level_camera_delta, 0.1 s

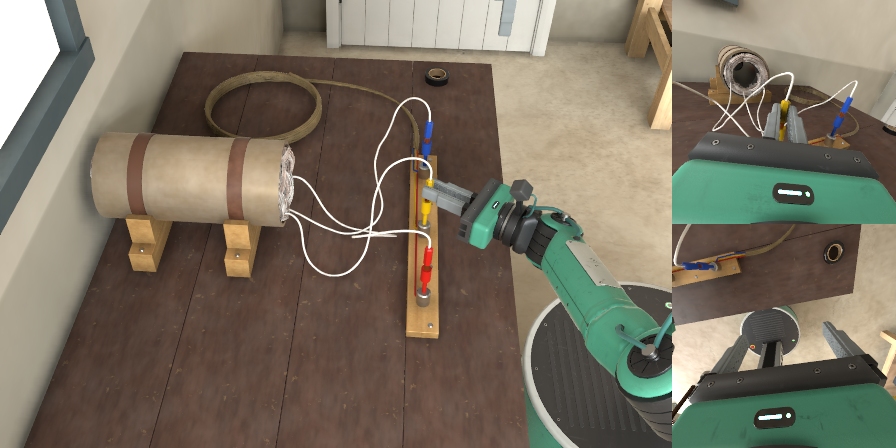R 289 706 1215, 1 100 0, 9 0 100, 110. L 148 846 901, -84 -4 54, 54 1 84, 11. Base. Camera 968, -1 72 70, 100 1 0

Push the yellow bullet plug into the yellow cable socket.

R499500500500500500500 L499502499498500497489 B500500500
